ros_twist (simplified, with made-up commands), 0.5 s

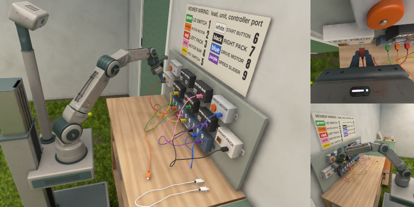R 675 338 1021, 49 0 -87, 1 -100 0, 17. Base. Camera 197 -908 1562, 29 83 -48, 95 -29 7

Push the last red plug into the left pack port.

twist: {linear: {x: 0.022, y: 0.000, z: -0.010}, angular: {x: 0.00, y: 0.00, z: 0.00}}
gripper: {position: 0.000}
cmd_vel: {linear: {x: 0.000, y: 0.000}, angular: {z: 0.000}}
